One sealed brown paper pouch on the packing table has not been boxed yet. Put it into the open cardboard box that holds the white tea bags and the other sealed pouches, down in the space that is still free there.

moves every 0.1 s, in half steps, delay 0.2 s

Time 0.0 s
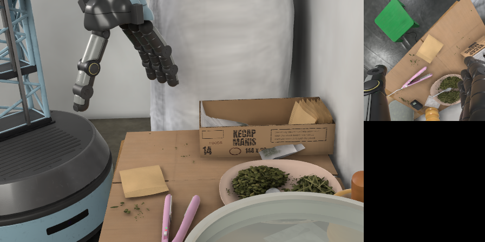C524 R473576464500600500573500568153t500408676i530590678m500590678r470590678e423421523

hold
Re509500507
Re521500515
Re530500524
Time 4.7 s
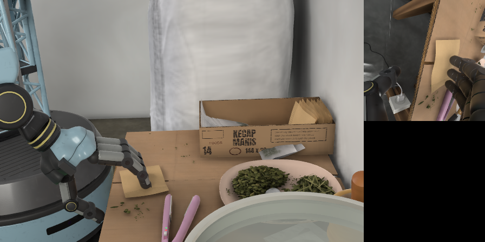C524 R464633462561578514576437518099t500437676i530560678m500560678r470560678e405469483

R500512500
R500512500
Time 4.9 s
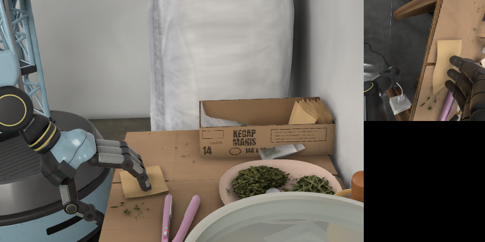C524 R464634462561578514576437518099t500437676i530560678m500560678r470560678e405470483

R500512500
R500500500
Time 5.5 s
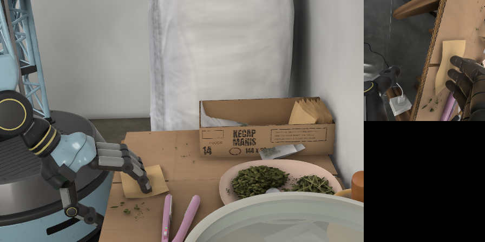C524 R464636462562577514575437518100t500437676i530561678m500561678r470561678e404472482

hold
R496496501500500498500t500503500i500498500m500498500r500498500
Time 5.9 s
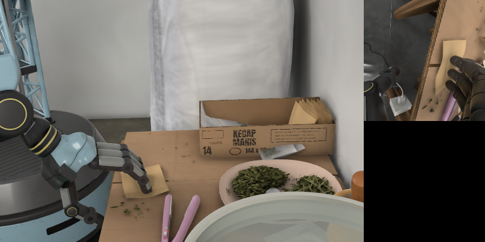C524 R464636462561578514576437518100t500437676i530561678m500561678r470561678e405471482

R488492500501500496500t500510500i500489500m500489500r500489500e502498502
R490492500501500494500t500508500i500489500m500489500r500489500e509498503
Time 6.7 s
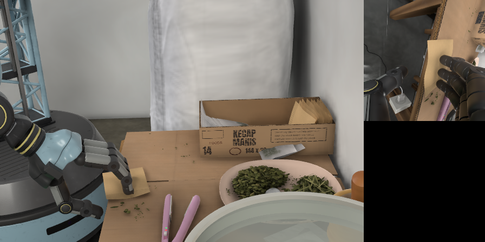C524 R460632463567573515571431516060t500454676i530538678m500537678r470537678e403471482

R490492500503500493500t500512500i500488500m500489500r500489500e510502502
R490492500501500494500t500512500i500489500m500489500r500489500e500502500
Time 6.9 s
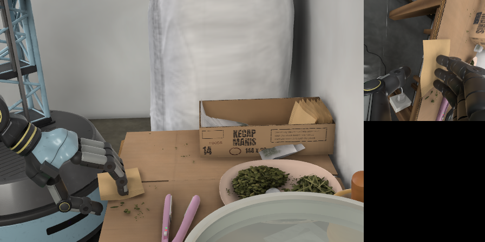C524 R458631463568572516570430516046t500461676i530531678m500530678r470530678e402470482

R490490500501500494500t500505500i500495500m500495500r500495500
R490492502501500494500t500505500i500495500m500495500r500495500e491500497
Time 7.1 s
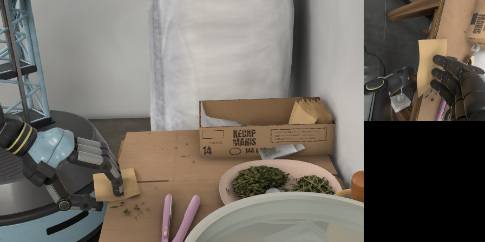C524 R457631462570570516568428515033t500468676i530524678m500524678r470524678e404471482

R494492499t500505500i500495500m500495500r500495500e504502499
R498496500502500498500t500505500i500495500m500495500r500495500e508502501
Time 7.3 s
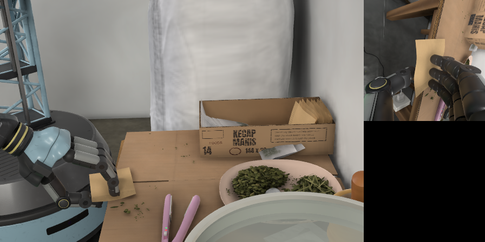C524 R456629463571568516567427515025t500472676i530520678m500520678r470520678e403471482

Rt500505500i500495500m500495500r500495500e504502501
Rt500505500i500495500m500495500r500495500
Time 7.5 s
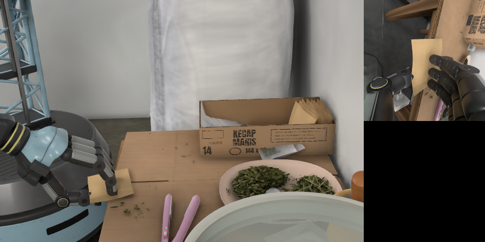C524 R456629463572568517566426515021t500473676i530518678m500518678r470518678e403471482

Rt500505500i500494500m500495500r500495500
Rt500505500i500494500m500495500r500494500
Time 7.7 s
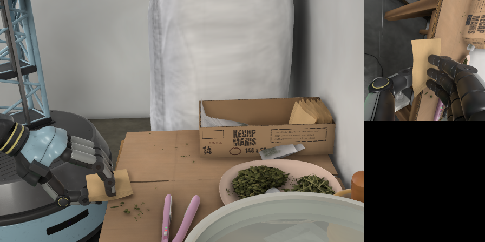C524 R456629463572567517565426515014t500477676i530515678m500514678r470515678e403471482

Rt500505500i500494500m500494500r500494500
Rt500505500i500494500m500494500r500493500
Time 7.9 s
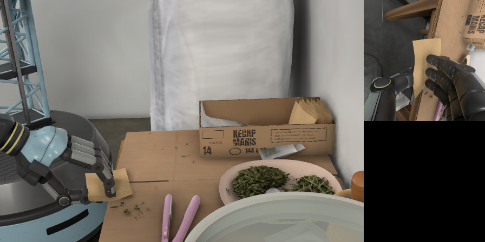C524 R456629463572567517565426515010t500479676i530512678m500512678r470513679e403471482

Rt500505500i500493499m500493499r500492499
R498504500500500500500t500506500m500493499r500497499
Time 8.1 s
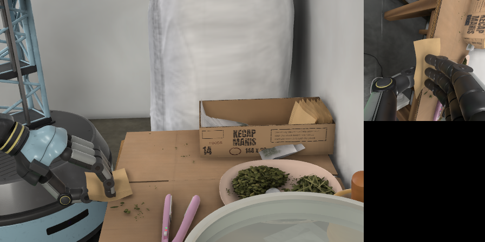C524 R456628463572567517565426515005t500482676i530509679m500510679r470511679e403471482

Rt500506500m500497499
Rt500504499r500498498
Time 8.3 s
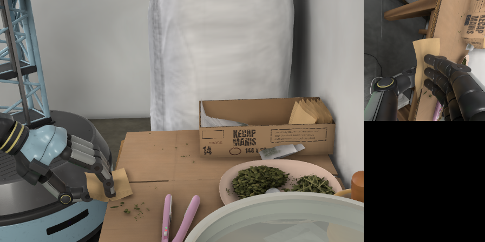C524 R456628463573567517565425515002t500484676i530507679m500509680r470510680e403470482

Rt500504498i500495498m500493497r500492497
Rt500507497i500493498m500491497r500490497
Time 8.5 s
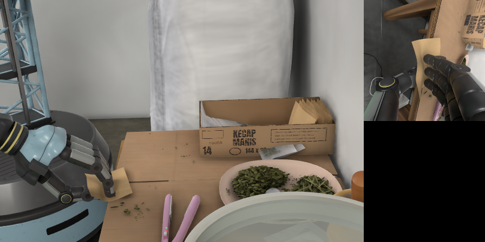C524 R456628463573566517565425515001t500486677i530506679m500510680r470511680e403471482

R498504500t500509496i500492497m500490496r500490497
R494504501
R492498501
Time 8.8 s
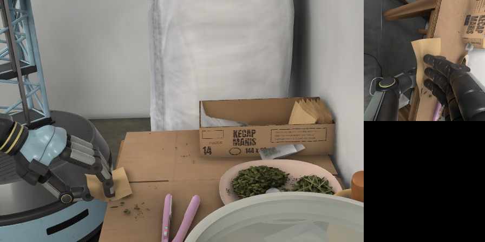C524 R456628463573566517565425515000t500486676i530505679m500510680r470510680e403471482

R496486503
R507468507501504504500r500492497
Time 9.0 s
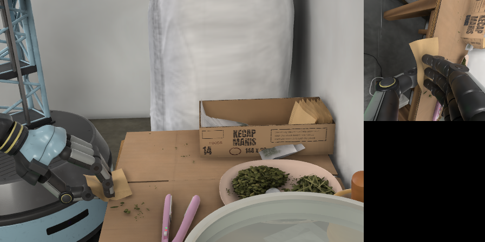C524 R456628463573566517565425515000t500487676i530503678m500510680r470509680e403471482

R525448514505512507500
R542434526508520511500e533420541
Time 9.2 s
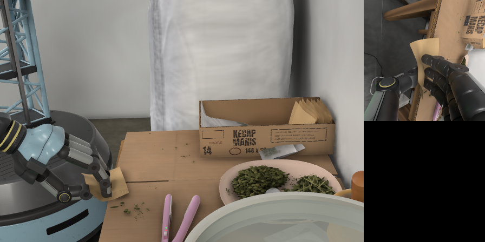C524 R455627463573567517565425515000t500487676i530502678m500510680r470505678e402469482

R563428539512528514500e547408555
R578430549515532518500e557406566
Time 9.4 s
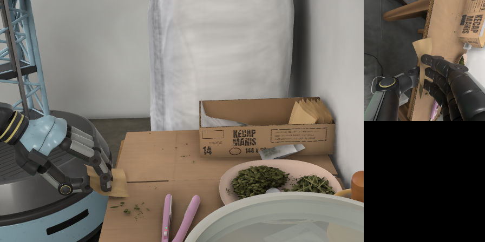C524 R457622464572568515567427512000t500487676i530501677m500510680r470502677e403464484

R587436553515536520500e560412574
R591444555515538520500e563420577
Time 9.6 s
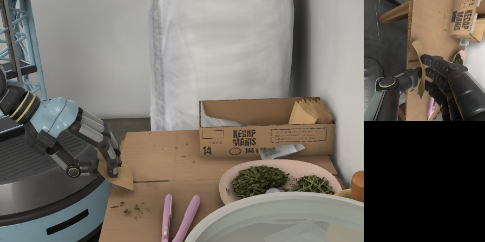C524 R462615467570571511571429503000t500487676i530500677m500510680r470501677e407455490

R592450559516542522500e563428581
R596454558518544522500
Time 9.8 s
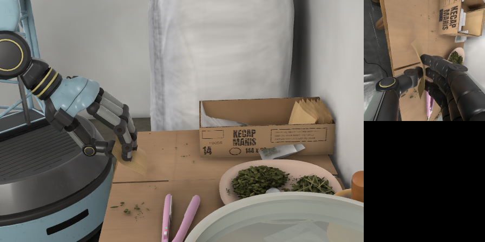C524 R471609472566575507575434490000t500487676i530499677m500510680r470501677e413446497

R596460558518544524500
R591466555516540522500
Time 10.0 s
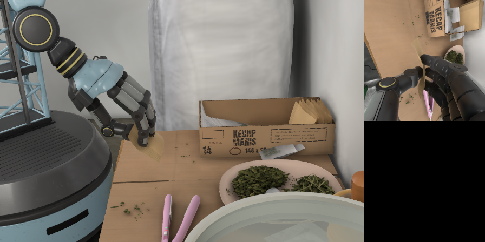C524 R480604478561579502577441475000t500487676i530499677m500510680r470501677e419438505

R576472545513534518500
R562480537510528515500e500488512
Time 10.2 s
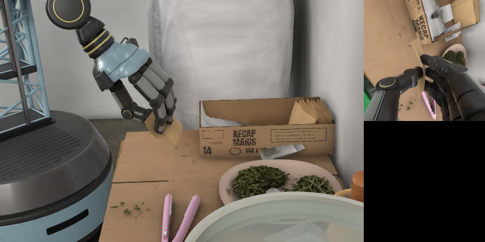C524 R489600483555583498576449460000t500487676i530499677m500510680r470501677e425433512

R555484530510524513500e472504476
R553486528510522511500e450520449
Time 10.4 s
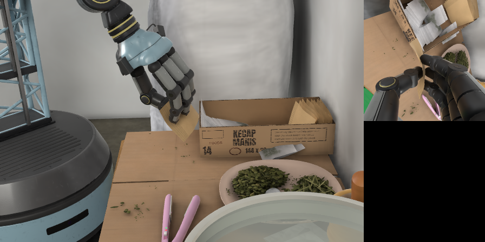C524 R498597489549587495573456448000t500487676i530499677m500510680r470501677e428430518

R550486525508522511500e453528447
R549488527508520511500e473528460
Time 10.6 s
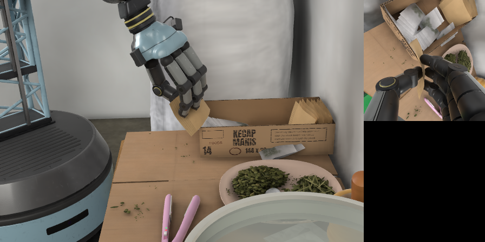C524 R502596491545589494571460442000t500487676i530499677m500510680r470501677e426430516

R549486529509520509500e494524475
R558488534512524510500e514528486
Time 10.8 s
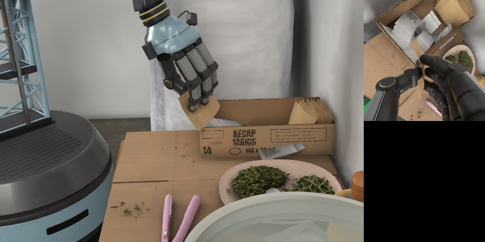C524 R508594494540591494567466434000t500487676i530499677m500510680r470501677e421433511

R579486542512532514500e538534496
R598486558515536518500e564542508
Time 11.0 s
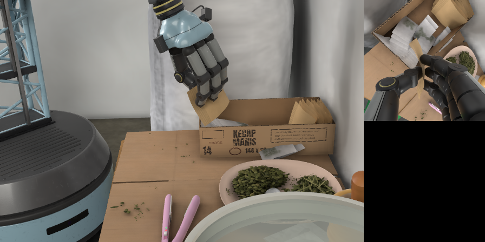C524 R513593497536593494563470428000t500487676i530499677m500510680r470501677e421435508

R605488561515538520500e580544520
R598496558515534518500e583548526
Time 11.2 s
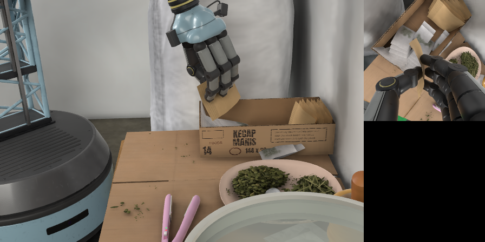C524 R520592501531595494556476421000t500487676i530499677m500510680r470501677e423438507

R589502551512528514500
R573508539508520511500
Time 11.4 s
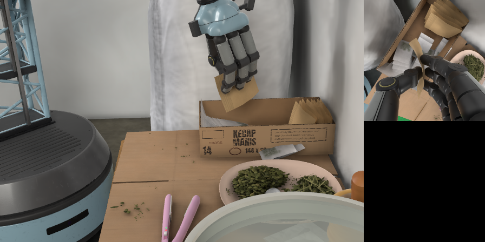C524 R530590507524597496547485413000t500487676i530499677m500510680r470501677e431442509

R555512528503514506500
R533514519
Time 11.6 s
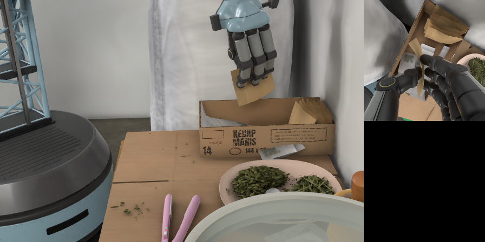C524 R539591513518598498538491408000t500487676i530499677m500510680r470501677e439448511

R514506510500502500500
hold
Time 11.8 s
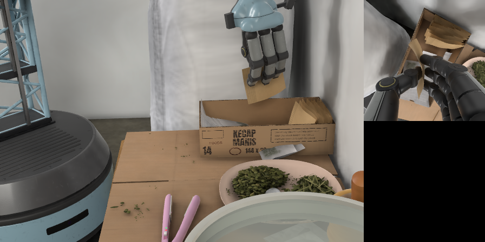C524 R545592516515599499533494406000t500487676i530499677m500510680r470501677e444452513

hold
hold
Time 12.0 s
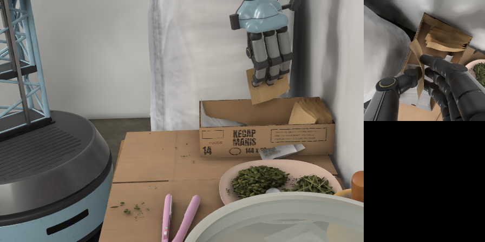C524 R546593517515599499532494406000t500487676i530499677m500510680r470501677e446453514

R510510496501504504500
R517522495501508508500
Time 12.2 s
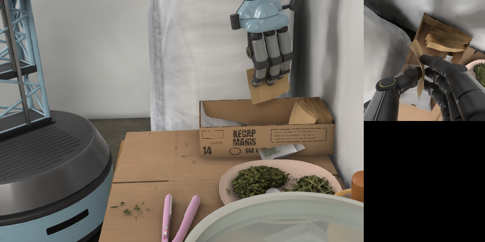C524 R547593517515599499532494406000t500487676i530499677m500510680r470501677e446453514

R518544497502510512500
R508558499500510514500
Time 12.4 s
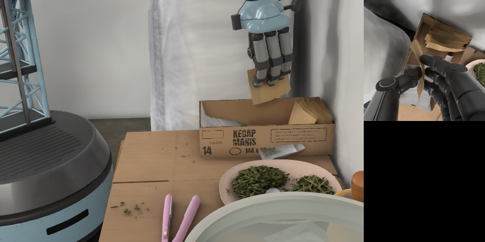C524 R548594517513599499531495405000t500487676i530499677m500510680r470501677e446454514

R502568500500508510500e538550510
R500568500e528540508
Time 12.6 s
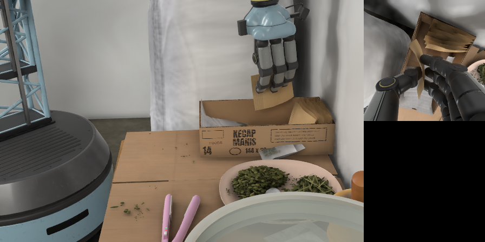C524 R549598517509600499527497404000t500487676i530499677m500510680r470501677e450458515

R500556500
R500544500
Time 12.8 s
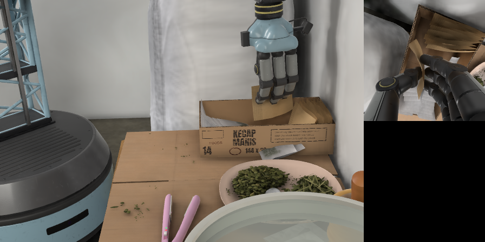C524 R549606517505600499525498403000t500487676i530499677m500510680r470501677e454464516

R500530500
R500518500
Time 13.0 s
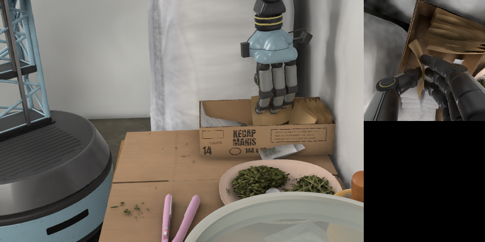C524 R549610517505600499525498403000t500487676i530499677m500510680r470501677e456468516

R500510500
hold
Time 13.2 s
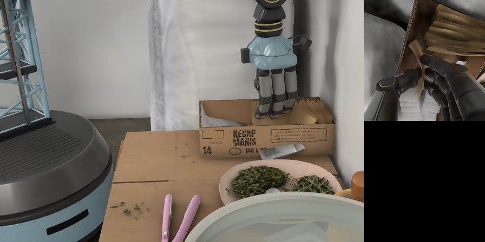C524 R549614517506600499525498403000t500487676i530499677m500510680r470501677e457470516

hold
hold
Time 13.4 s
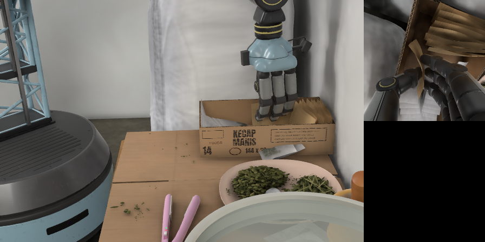C524 R549615517506600499525498403000t500487676i530499677m500510680r470501677e457471516

Rt500506497i500501500m500492497r500501500
Rt500501499i500508501m500498498r500507501
Rt500495499i500516501m500505498r500514501
Rt500493500i500516501m500508498r500515501
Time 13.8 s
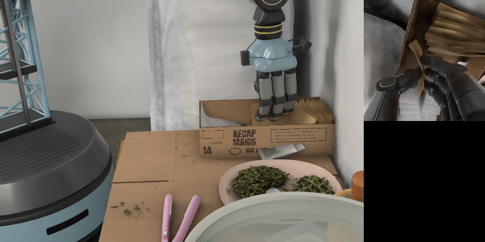C524 R549615517506600499525497403000t500487676i530499677m500510680r470501677e457471516

Rt500492501m500508499r500511501
Rt500496501m500505500
